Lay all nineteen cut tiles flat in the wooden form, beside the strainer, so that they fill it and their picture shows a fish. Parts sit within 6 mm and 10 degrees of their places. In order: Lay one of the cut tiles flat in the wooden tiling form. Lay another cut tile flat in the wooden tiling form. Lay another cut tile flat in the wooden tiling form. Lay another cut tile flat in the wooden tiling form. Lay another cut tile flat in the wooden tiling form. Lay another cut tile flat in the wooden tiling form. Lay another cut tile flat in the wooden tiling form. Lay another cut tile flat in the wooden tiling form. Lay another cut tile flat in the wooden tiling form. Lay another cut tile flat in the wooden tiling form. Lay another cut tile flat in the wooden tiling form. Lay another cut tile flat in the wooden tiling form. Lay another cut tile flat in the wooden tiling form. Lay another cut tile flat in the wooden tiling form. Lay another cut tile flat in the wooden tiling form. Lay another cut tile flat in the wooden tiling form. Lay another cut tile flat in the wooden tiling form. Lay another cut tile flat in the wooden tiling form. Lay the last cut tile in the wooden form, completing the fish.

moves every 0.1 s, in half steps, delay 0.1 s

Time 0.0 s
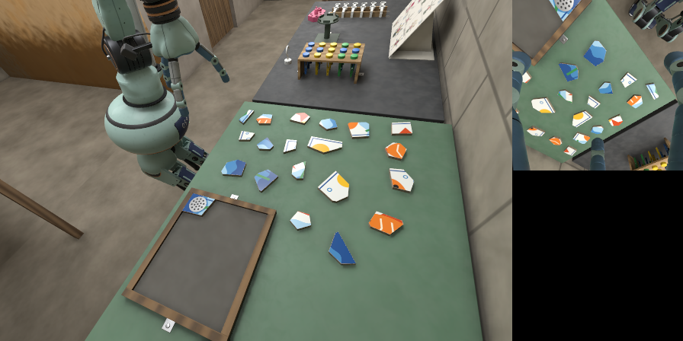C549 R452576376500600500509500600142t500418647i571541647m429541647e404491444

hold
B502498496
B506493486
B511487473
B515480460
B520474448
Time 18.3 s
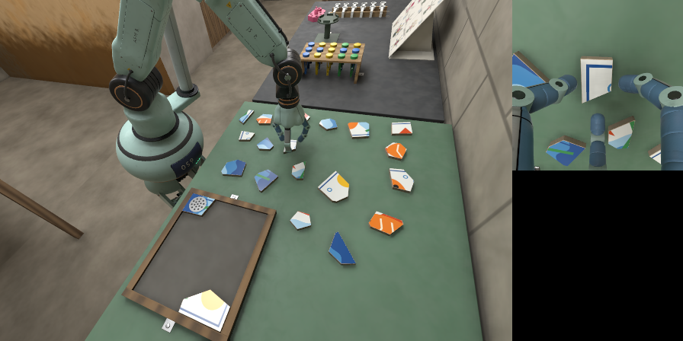C549 R509645395500600499572499431052t500467647i529517647m471517647e453516402

R502500500502500500500
hold
hold
R496508501
R494514501
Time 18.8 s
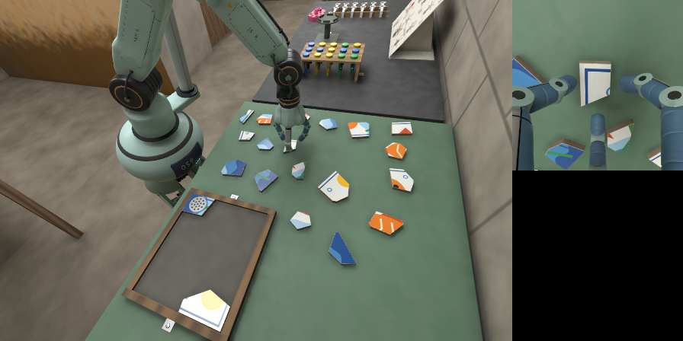C549 R510645396500600500572500431052t500467647i529517647m471517647e453516402

R496520501
R498524500
R498520500
R498512500t500506500i496498500m504497500
R500506500
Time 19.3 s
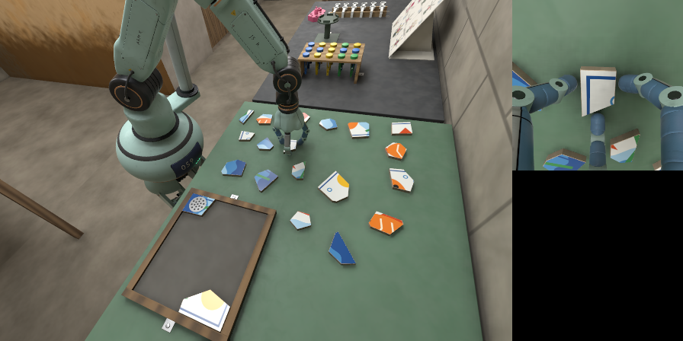C549 R509650396500600500572500431052t500467647i529517647m471517647e456518402

Ri496497500
Rt500506500i496497500m504498500
Rt500506500i496497500m504498500
Rt500504499i499500500m504498500
Rt500504498i496498498m503498498
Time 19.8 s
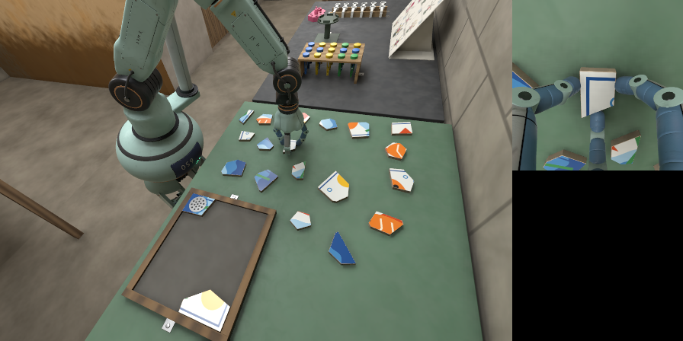C549 R509650396500600500572501431042t500471648i525515647m475514647e456519402

Rt500507497i492495497m507496497
Rt500510496i488493495m511494495
hold
hold
Rm509495497
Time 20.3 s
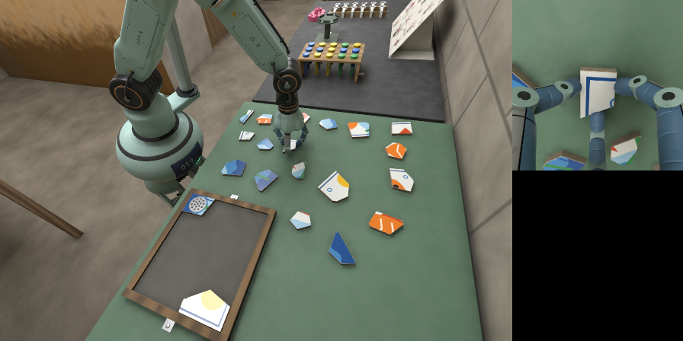C549 R509650396500600500572500431039t500473646i524514646m477513646e456519402

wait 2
R500492498
R497478495500504500500
R490468482500514498500
R482466461502528498500i490492496m510495496
R469470429504550497500
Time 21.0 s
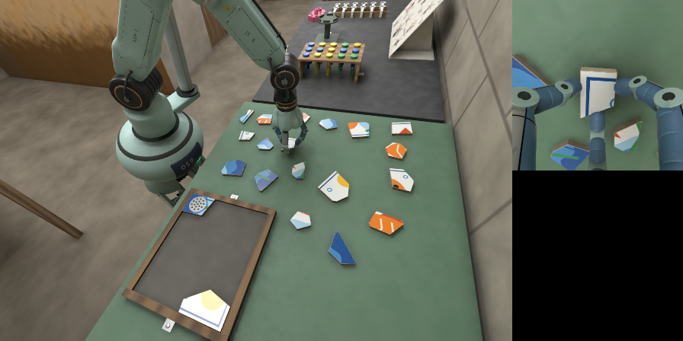C549 R507645393501600500567500425039t500473646i524515646m477513646e453516401

R455474401504570497500
R446482389505580497500
R445488383506584499500
R444496381506586499500
R444502381506586499500
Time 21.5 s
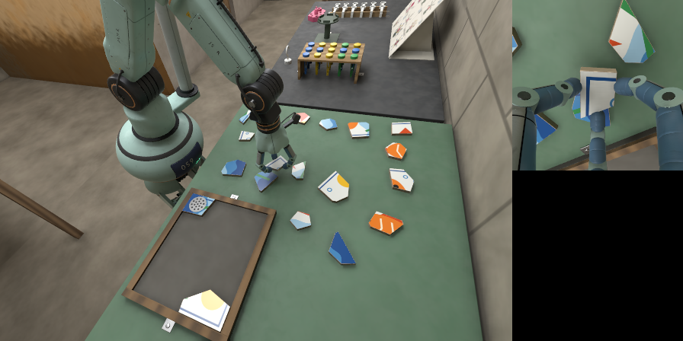C549 R494640365505600504503504400039t500473646i524514646m477513646e442512392

R442506381508584500500
R445508383508582500500
R452510396508574500500
R457510413507562503500
R472508443504542501500
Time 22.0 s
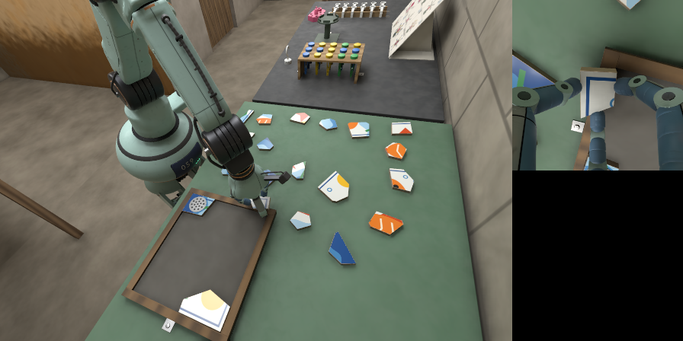C549 R480642335509599507433512427039t500473646i524514646m477513646e437515378

R486506472500522500500i490491496m509495497
R496504491
R500502498
R500500500500500502500
R500500500
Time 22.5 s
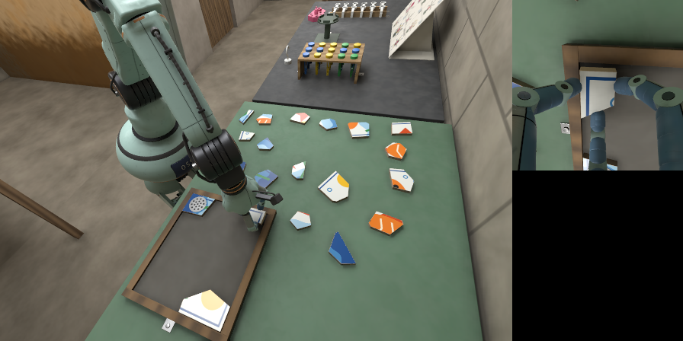C549 R477643329510599507423512438039t500473646i525514646m477514646e436517373

hold
hold
R500500502500496500500t500508498i491492496m507495497
R501504506500494500500
R501510504t500507498i492493497m506495498
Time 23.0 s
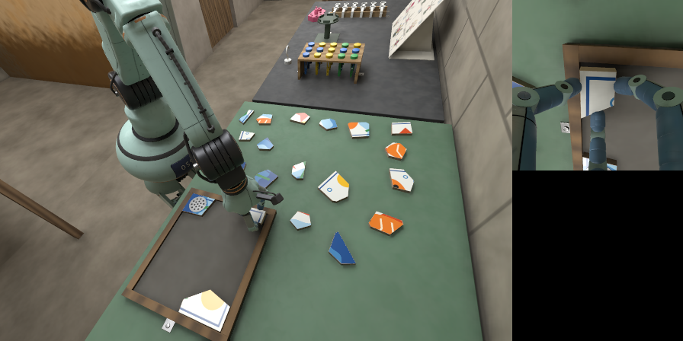C549 R477643329509599507424512436039t500472646i525514646m477513646e437518373

R500512502m506496498
R500510500
R500506500
R500504500i492494497m506496498
hold
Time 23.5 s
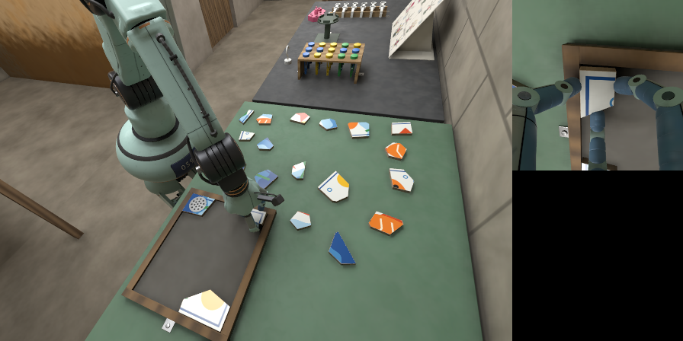C549 R477646330509599507424512436039t500472647i525513646m477513646e438519372

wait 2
Rt500504499i496497499m503498499
R500502500t500499500i500499500m501500500
Rt500498500i502501500m498501500
R500498500t500497500i502501500m497501500
R500492500m498501500
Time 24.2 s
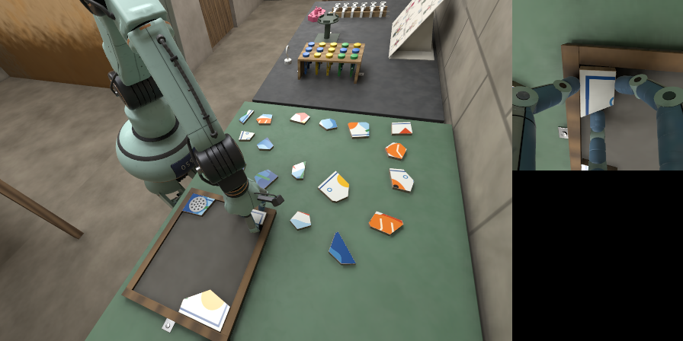C549 R477646330509599507424512436043t500470647i526515647m476514646e438519372

R500484500
R505480505500496498500m499501500
R511478514498488498500t500497500i503502500m496503500
R530480535496472501500
R551484559494452501500i503502500
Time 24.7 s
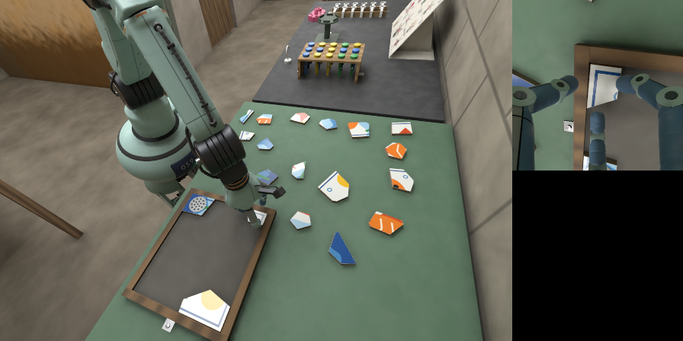C549 R479641332509599507429511431048t500467647i528516647m473516646e437517375

R570492579490434502500
R581498593490424502500
R584504599491420504500
R584512597493418504500
R576516588495426503500
